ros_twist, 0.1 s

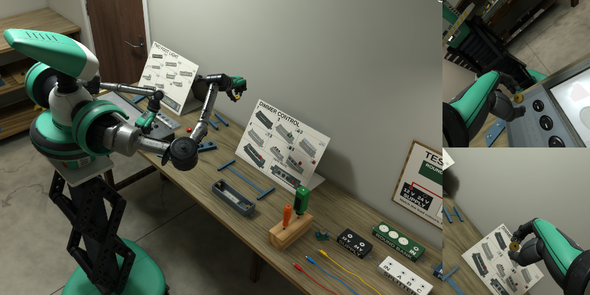R 594 -281 1288, 35 -3 -94, 88 34 32, 18, tips 15 29 124, 23 62 125, 7 63 125, -10 43 56, -22 42 51. L 378 147 952, 1 0 -100, 100 5 1, 38, tips 15 -20 124, 24 -73 125, 6 -73 125, -10 -40 64, -22 -40 57. Base. Camera -494 -1367 2232, 53 57 -62, 74 -67 2

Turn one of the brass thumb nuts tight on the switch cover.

right_twist: {linear: {x: 0.000, y: 0.000, z: 0.000}, angular: {x: 0.00, y: 0.00, z: 0.00}}
right_gripper: {position: 0.003}
right_thumb: {thumb_x: 0.000, thumb_y: 0.000, thumb_z: 0.000}
right_index: {index_x: 0.000, index_y: 0.000, index_z: 0.000}
right_middle: {middle_x: 0.000, middle_y: 0.000, middle_z: 0.000}
right_ring: {ring_x: 0.000, ring_y: 0.000, ring_z: 0.000}
right_little: {little_x: 0.000, little_y: 0.000, little_z: 0.000}
left_twist: {linear: {x: -0.004, y: 0.002, z: 0.007}, angular: {x: -0.02, y: -0.03, z: 1.68}}
left_gripper: {position: 0.038}
left_thumb: {thumb_x: 0.000, thumb_y: 0.000, thumb_z: 0.000}
left_index: {index_x: 0.000, index_y: 0.000, index_z: 0.000}
left_middle: {middle_x: 0.000, middle_y: 0.000, middle_z: 0.000}
left_ring: {ring_x: 0.000, ring_y: 0.002, ring_z: 0.015}
left_little: {little_x: 0.000, little_y: 0.000, little_z: 0.000}
cmd_vel: {linear: {x: 0.000, y: 0.000}, angular: {z: 0.00}}
